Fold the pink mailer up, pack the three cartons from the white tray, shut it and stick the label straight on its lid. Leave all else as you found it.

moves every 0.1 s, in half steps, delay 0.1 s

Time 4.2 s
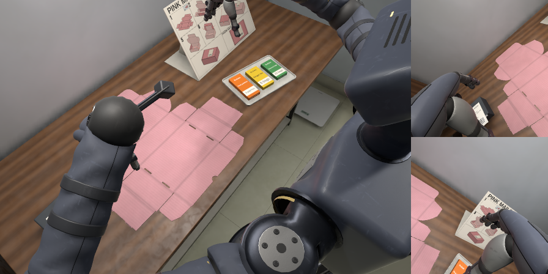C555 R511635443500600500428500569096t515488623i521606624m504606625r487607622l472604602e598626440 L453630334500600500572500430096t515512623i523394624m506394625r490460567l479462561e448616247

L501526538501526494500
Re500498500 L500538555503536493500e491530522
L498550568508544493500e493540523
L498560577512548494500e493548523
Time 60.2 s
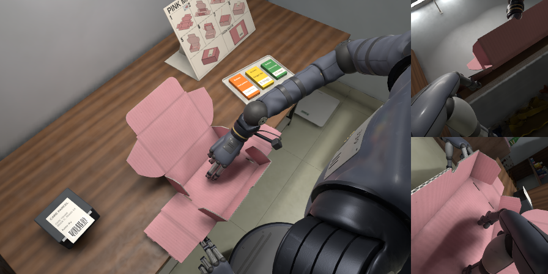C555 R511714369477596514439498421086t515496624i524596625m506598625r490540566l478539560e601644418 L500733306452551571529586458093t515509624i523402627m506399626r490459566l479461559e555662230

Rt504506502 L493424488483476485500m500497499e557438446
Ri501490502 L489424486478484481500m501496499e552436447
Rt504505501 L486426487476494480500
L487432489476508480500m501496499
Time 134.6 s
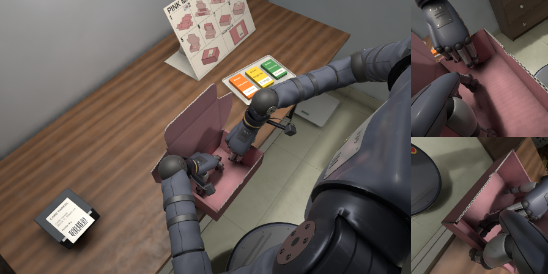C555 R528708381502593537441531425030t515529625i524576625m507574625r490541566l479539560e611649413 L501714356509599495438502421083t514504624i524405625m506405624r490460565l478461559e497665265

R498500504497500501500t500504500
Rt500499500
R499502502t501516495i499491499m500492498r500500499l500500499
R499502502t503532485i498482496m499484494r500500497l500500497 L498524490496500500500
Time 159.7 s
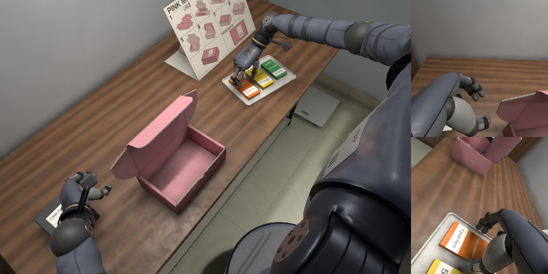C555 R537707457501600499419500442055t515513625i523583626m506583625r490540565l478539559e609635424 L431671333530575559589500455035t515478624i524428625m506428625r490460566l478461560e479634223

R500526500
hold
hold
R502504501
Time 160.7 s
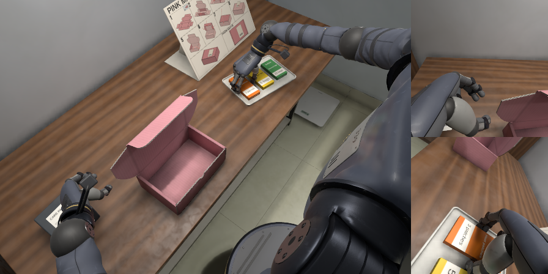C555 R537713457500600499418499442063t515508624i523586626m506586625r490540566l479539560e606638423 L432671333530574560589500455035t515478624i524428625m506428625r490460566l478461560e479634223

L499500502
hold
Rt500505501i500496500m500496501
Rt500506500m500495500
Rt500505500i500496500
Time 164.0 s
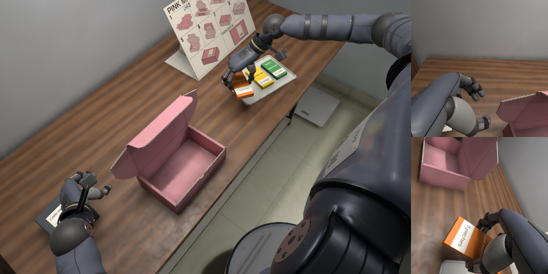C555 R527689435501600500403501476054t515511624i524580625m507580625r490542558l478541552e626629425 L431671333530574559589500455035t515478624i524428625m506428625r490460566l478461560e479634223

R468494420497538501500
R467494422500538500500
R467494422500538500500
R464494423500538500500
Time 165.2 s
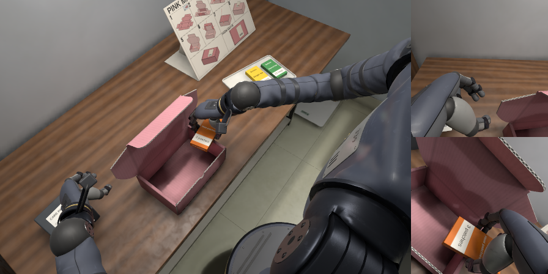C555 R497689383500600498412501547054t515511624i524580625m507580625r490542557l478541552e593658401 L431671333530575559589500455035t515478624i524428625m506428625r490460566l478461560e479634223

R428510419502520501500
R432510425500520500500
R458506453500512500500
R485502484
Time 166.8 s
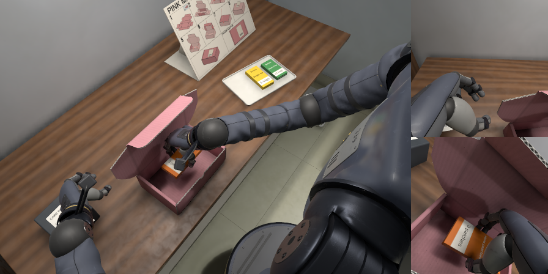C555 R480692364500600499421501561054t515511624i524580625m507580625r490542557l478541552e572662382 L431671332530574560589500455035t515478624i524428625m506428625r490460566l478461560e479634223

R501576498
R500558500
R501538498
R501524498
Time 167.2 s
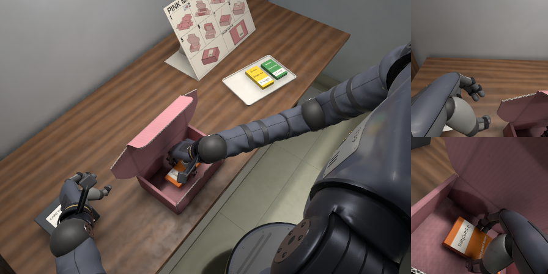C555 R480710364501600499421501561054t515511624i524580625m507580625r490542557l478541552e575664380 L431671333530574559589500455035t515478624i524428625m506428625r490460566l478461560e479634223

R500520500
R500510500
hold
hold
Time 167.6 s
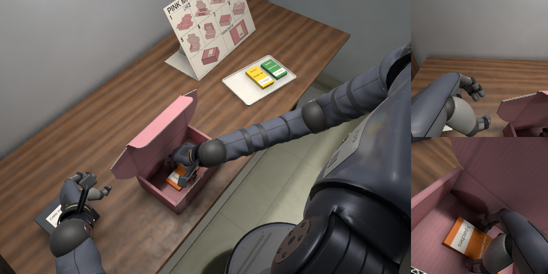C555 R480714364500600499421501561054t515511624i524580625m507580625r490542557l478541552e576664379 L431671333530574560589500455035t515478624i524428625m506428625r490460566l478461560e479634223

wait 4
L502498501
hold
hold
hold
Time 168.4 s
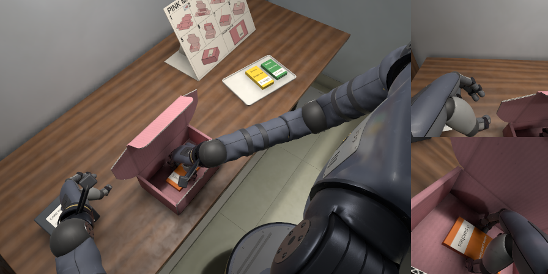C555 R481714363500600499421501561054t515511624i524580625m507580625r490542557l478541552e576664379 L431670333530574560589500455035t515478624i524428625m506428625r490460566l478461560e479634223

R500502500t501504500i499498500m500498500
Rt500501500i500499500m500499500
Rt500499500i500502500m500502500
Rt500497500i500503500m500503500
Rt500496500i500505500m500505500
Rt500496500i500507500m500507500r500500502l500500502
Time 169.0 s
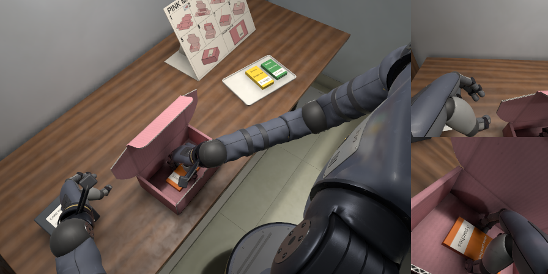C555 R481714363500600499421501561058t515508625i524581625m507581625r490542557l478541552e576664379 L432670333530574560589500455035t515478624i524428625m506428625r490460566l478461560e479634223

Rt500498500i500507500m500507501r500498503
Ri500506500m500506501r500499506l501498505
R499486502m499505501l500499503
R499460502i500499500r500500504l500500503
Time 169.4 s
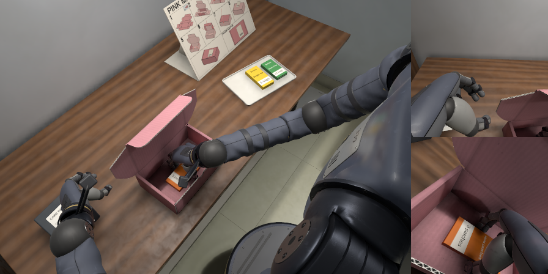C555 R481714363500600499421501561068t515506625i524589625m507587625r490540562l479540556e576664379 L432670333530574560589500455035t515478624i524428625m506428625r490460566l478461560e479634223

R503428504500502500500m499500500l500500502e491492518
R508404506t500501500m500498500r500500502e489488523 L500500500
R524408523500508500500e503490526
R550432549498516499500m501498500l500500501e527496531
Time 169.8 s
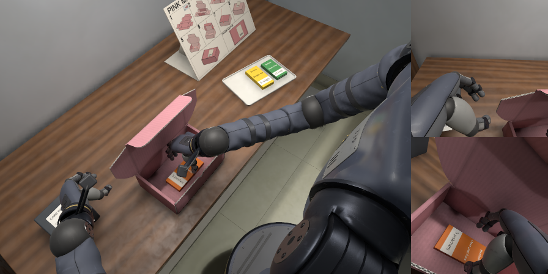C555 R482698364500600499422500562067t515506625i524588625m506589625r490540565l478540558e574663382 L431671333530574560589500455035t515478624i524428625m506428625r490460566l478461560e479634223

R568460571499522497500e549502537
R576478581501524498500m500499500e561504539
R578486582500526500500l501500501e567502537
R578488582500526500500
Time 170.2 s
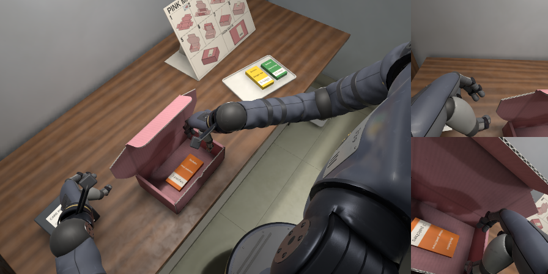C555 R496689379500600499433501574066t515506625i524588625m506587625r490540566l478540559e584663390 L431671333530574560589500455035t515478624i524428625m506428625r490460566l478461560e479634223

R575488583501528498500
R574492585501532498500 L500500500
R566496583501536498500
R556500578501538498500e537492516
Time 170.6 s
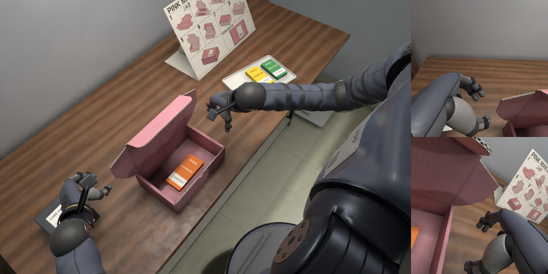C555 R512687397500600499451501587066t515506624i524588625m506587625r490540566l479540560e598662396 L431671333530574560589500455035t515478624i524428625m506428625r490460566l478461560e479634223

R544504570501538498500e524492514
R538506567501538498500
R536506564501538498500
R536506564500538500500
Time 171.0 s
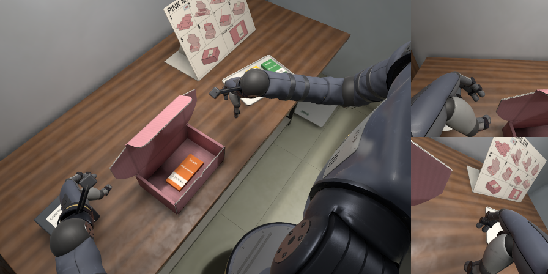C555 R520688411500600499474501597066t515506624i524588625m506587625r490540566l479540560e604661398 L431671333530574560589500455035t515478624i524428625m506428625r490460566l478461560e479634223

R536508564500538500500
R536508564501538498500
R536508564501540498500
R535506566501540498500e498494508
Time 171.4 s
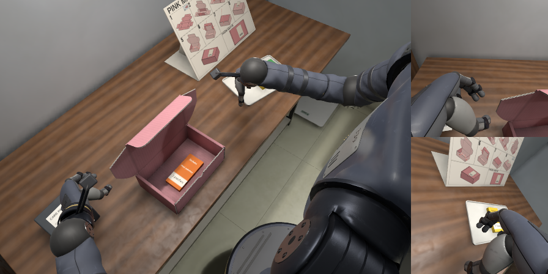C555 R529690426500600498506502600066t515506625i524588625m506587625r490540566l479540560e606661398 L431671333530574560589500455035t515478624i524428625m506428625r490460566l478461560e479634223

R535506566501538498500e497492512
R535506566502538501500e495494511
R536506564500538500500
R536506564501538498500
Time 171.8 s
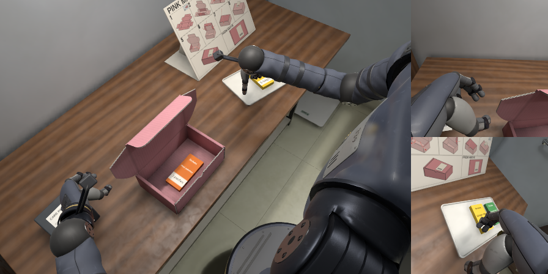C555 R536691440500600499534501594066t515506624i524588625m506587625r490540566l479540560e605660400 L431671333530574559589500455035t515478624i524428625m506428625r490460566l478461560e479634223

R536506564501538498500
R536508564501538498500
R536506564500540500500
R536506564502540501500
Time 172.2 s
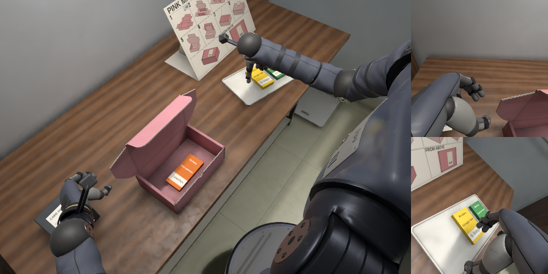C555 R544693454501600498559501581066t515506624i524588625m506587625r490540566l479540560e602659402 L431671333530574560589500455035t515478624i524428625m506428625r490460566l478461560e479634223

R536506564503538499500
R536506564501538498500e476478526
R527504551501530498500
R515502525
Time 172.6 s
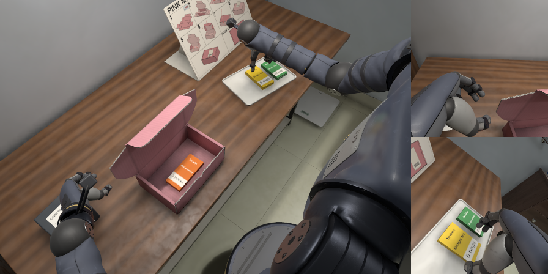C555 R551694468500600498580501561066t515506625i524588625m506587625r490540566l479540560e597655406 L431671333530574560589500455035t515478624i524428625m506428625r490460566l478461560e479634223

hold
hold
R500498500500500500500
hold
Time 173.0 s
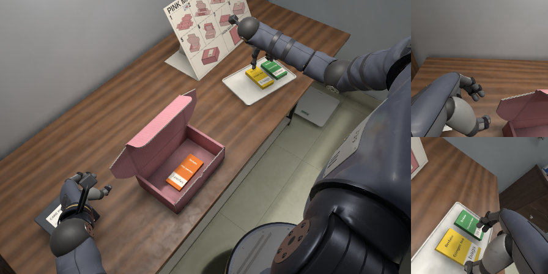C555 R553694469501600499581500558066t515506624i524588625m506587625r490540566l479540560e596654408 L431671333530574560589500455035t515478624i524428625m506428625r490460566l478461560e479634223

hold
hold
R501532498500502500500
R501564498
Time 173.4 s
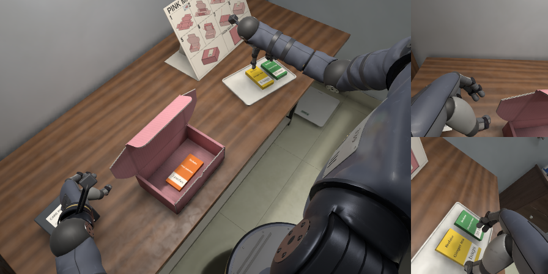C555 R552695470501600499582500558066t515506624i524588625m506587625r490540566l479540560e596654408 L431671333530574559589500455035t515478624i524428625m506428625r490460566l478461560e479634223

R501576498500502500500
R501568498
R501550498502502501500
R501530498
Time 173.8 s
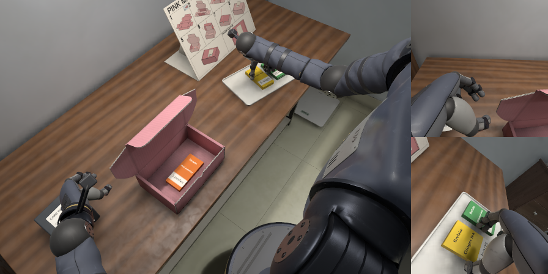C555 R553710469501600498582500557066t515506624i524588625m506587625r490540566l479540560e594656405 L431671333530574559589500455035t515478624i524428625m506428625r490460566l478461560e479634223

R500518500
R500514500
R500510500
hold
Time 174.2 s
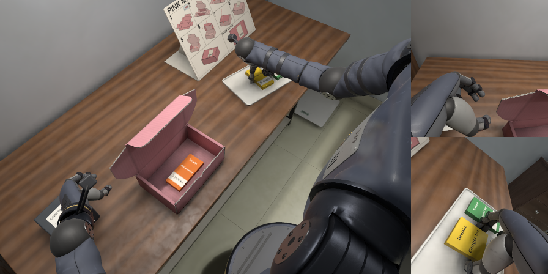C555 R552713469501600500583500556066t515506624i524588625m506586625r490540566l479540560e593657403 L431671332530574560589500455035t515478624i524428625m506428625r490460566l478461560e479634223

Rm500501500
Rm500501500
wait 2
Rt500504500i500494500m500495500
hold
Rt500504500i500494500
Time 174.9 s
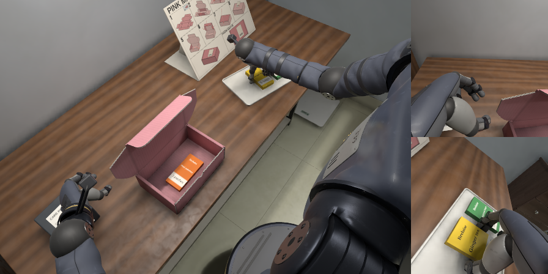C555 R552713469501600500583499556064t515507625i524587625m506586625r490540566l479540560e593657403 L431671332530574560589500455035t515478624i524428625m506428625r490460566l478461560e479634223

Rt500504500i500495500m500495500
Rt500504500i500495500m500495500
Rt500499500i500500501m500499500
Rt500505500i500499500
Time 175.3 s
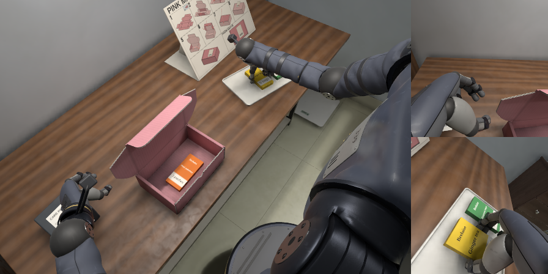C555 R553713469500600500583500556056t515509625i524580625m506580625r490540566l479540560e593657403 L431671333530574560589500455035t515478624i524428625m506428625r490460566l478461560e479634223

Rt500508500i500497500m500499500r500500497l500500497
Rm500498500
Rt500508500m500497500
R502492501i500496500r500500497l500500498
R502470501l500500498
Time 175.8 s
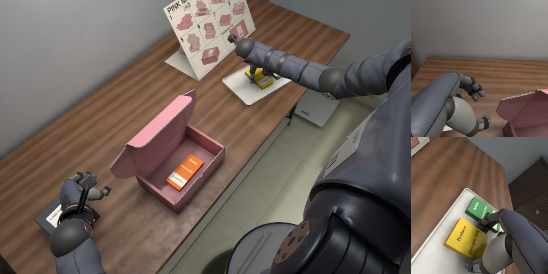C555 R553713469500600500583500556055t515510625i524580625m506581625r491540563l479540557e593657403 L431671333530574560589500455035t515478624i524428625m506428625r490460566l478461560e479634223

R500438500m500496499r500500497l500501498
R497408496500498500500r499500497l500501498e515486519
R489406481498490499500
R477426460498476499500r500501498l500501498
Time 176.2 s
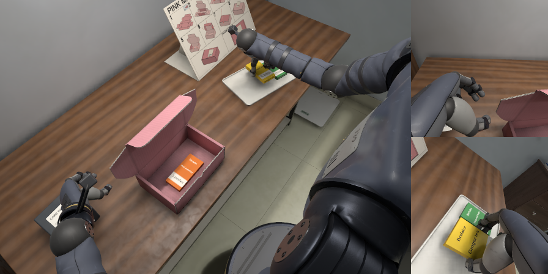C555 R553705469500600499583500556054t515511625i524580626m506580625r491540560l479540555e595656405 L431671333530575559589500455035t515478624i524428625m506428625r490460566l478461560e479634223

R466456441500466500500
R464476436500464500500
R462490435499464502500t501508499r499502499
R462496435497462501500
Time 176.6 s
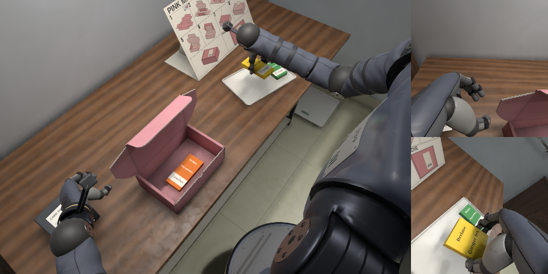C555 R546690458501600499568500573054t515511625i524580626m506580625r490541558l478541552e600657404 L431671333530574559589500455035t515478624i524428625m506428625r490460566l478461560e479634223

R462496435498462499500e516508490
R462496435500462500500e514506494
R464496436499462502500
R462496435499462502500
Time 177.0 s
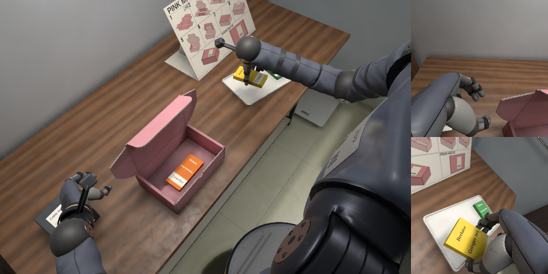C555 R538689444501600499545500589054t516511624i524580626m506580625r490543557l478541552e603659401 L431671333530574559589500455035t515478624i524428625m506428625r490460566l478461560e479634223

R462496435499462502500
R462498435500462500500
R462496435500464500500
R462494435499464502500
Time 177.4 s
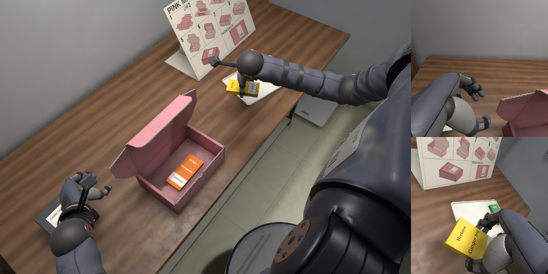C555 R530689430501600499519501598054t516511624i524580626m506580625r490543557l478541552e604661399 L431671333530574560589500455035t515478624i524428625m506428625r490460566l478461560e479634223

R462496435497462501500e496500498
R464496436498462499500e493500501
R463496438500462500500e490502497
R462496435499462502500e489504495
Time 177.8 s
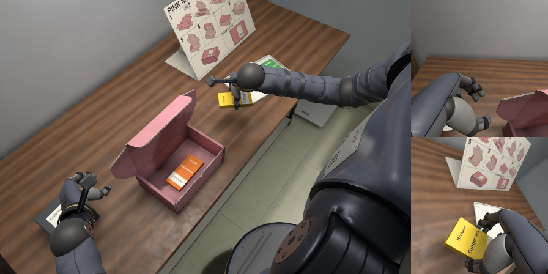C555 R523688417501600499491501600054t516511624i524580626m506580625r490543557l478541552e602661398 L431671333530574560589500455035t515478624i524428625m506428625r490460566l478461560e479634223

R459496433499462502500e485502495
R456498430499464502500e477502493
R449500426499464502500
R440504422500464500500
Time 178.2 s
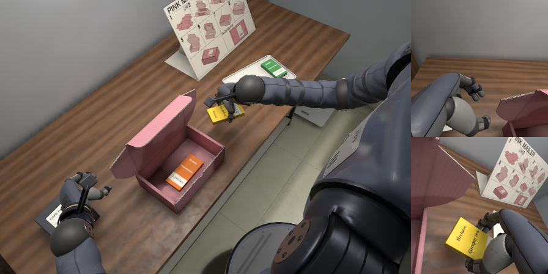C555 R514687402500600499464501593054t516511624i524580626m506580625r490543557l478541552e598662397 L431671333530574559589500455035t515478624i524428625m506428625r490460566l478461560e479634223

R432508420500466500500
R427510420499468502500
R426512420499468502500e441498476
R426512420499468502500e439494475
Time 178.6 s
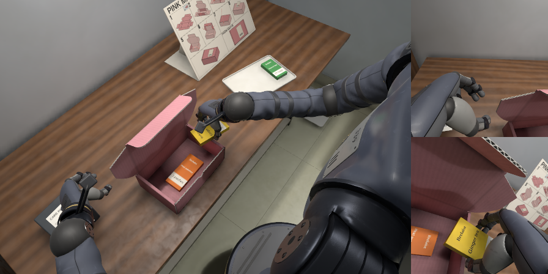C555 R500689385501600499442501581054t516511624i524580626m506580625r490543557l478541552e588663391 L431671333530575559589500455035t515478624i524428625m506428625r490460566l478461560e479634223

R426512420500470500500e439492470
R426512418498470499500e439490466
R442508436499476502500
R473504469499488502500
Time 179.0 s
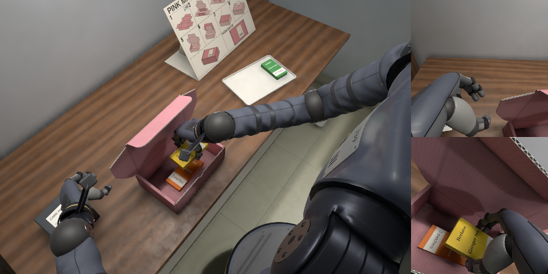C555 R484691368501600499425501566054t516511624i524580626m506580625r490543557l478541552e574661385 L431671333530575559589500455035t515478624i524428625m506428625r490460566l478461560e479634223

hold
hold
hold
hold
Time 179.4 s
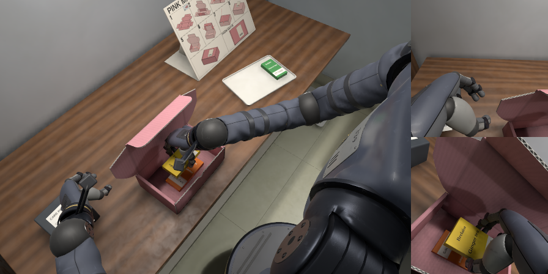C555 R480692364501600499421501561054t516511624i524580626m506580625r490543557l478541552e571661383 L431671333530574559589500455035t515478624i524428625m506428625r490460566l478461560e479634223

hold
hold
L500500500
hold
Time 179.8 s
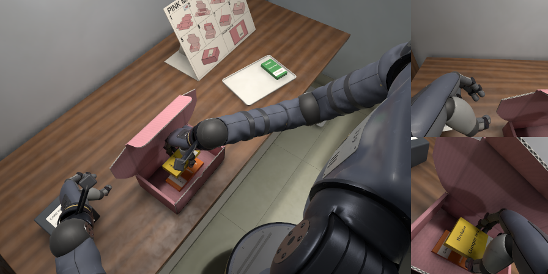C555 R480692364501600499421501562054t516511624i524580626m506580625r490543557l478541552e572661383 L431671333530574560589500455035t515478624i524428625m506428625r490460566l478461560e479634223

hold
hold
R497538501
R495574502502498501500
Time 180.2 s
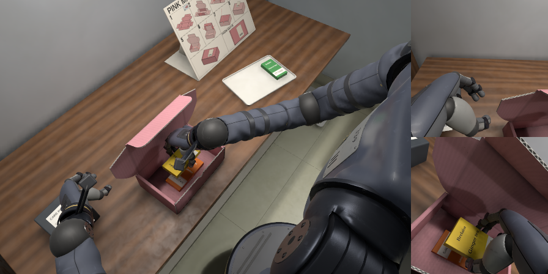C555 R480692364500600499421501562054t516511624i524580626m506580625r490543557l478541552e572661383 L431671333530574560589500455035t515478624i524428625m506428625r490460566l478461560e479634223

R497576501
R499556502
R500540500
R500528500t500507500i499495500
